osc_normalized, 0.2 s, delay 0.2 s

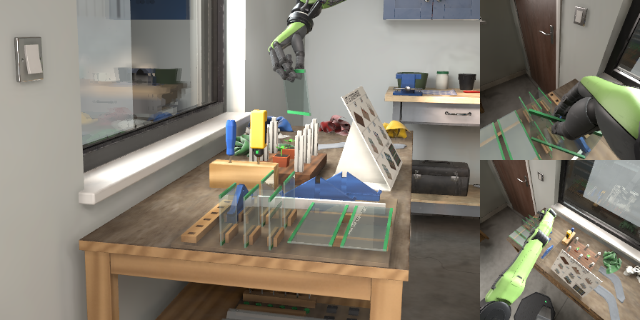R 225 -825 348, 43 24 -87, 30 -95 -11, 0, tips 15 40 125, 24 55 125, 6 55 126, -10 39 61. Base. Camera 1800 -1035 451, -98 5 -19, 5 100 0

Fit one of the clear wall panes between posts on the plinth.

[-0.003, -0.001, 0.000, 0.000, 0.000, 0.000, 1.00, 0.000, 0.000, 0.000, 0.000, 0.000, 0.000, 0.000, 0.000, 0.000, 0.000, 0.000, 0.000, -0.210, -0.003, 0.049]
